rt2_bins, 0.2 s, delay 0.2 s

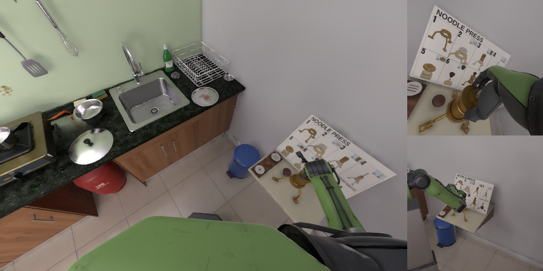R 388 -486 201, 1 -2 -100, 35 -94 2, 61, tips 15 8 125, 24 84 125, 6 85 125, -10 40 62. Base. Camera 119 5 918, 54 4 -84, 7 -100 0

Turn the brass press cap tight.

0 128 128 127 130 129 50 129 128 121 130 128 131 128 129 131 128 128 128 127 128 128 128
